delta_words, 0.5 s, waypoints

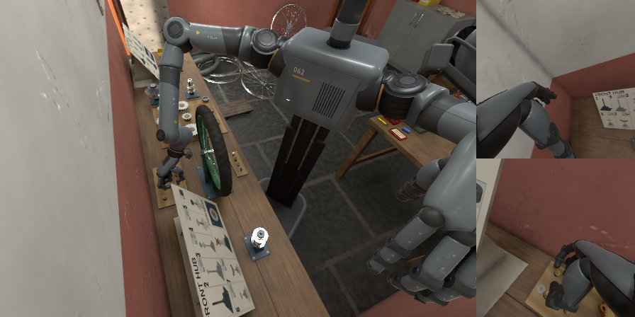R -235 786 464, 22 94 -26, -88 8 -46, 14, tips 18 25 107, 26 67 109, 6 44 75, -13 40 67. L 211 251 94, 0 100 0, 56 0 83, 96, tips 17 13 122, 29 -106 123, 6 -107 125, -18 -107 121. Base. Camera 892, 4 79 62, 100 -5 0

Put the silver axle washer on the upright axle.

R right 1 down 59 near 2 cw 1 open 1t500499500i500500500m500500500r500500500 L right 0 tipaway 0 B500500500
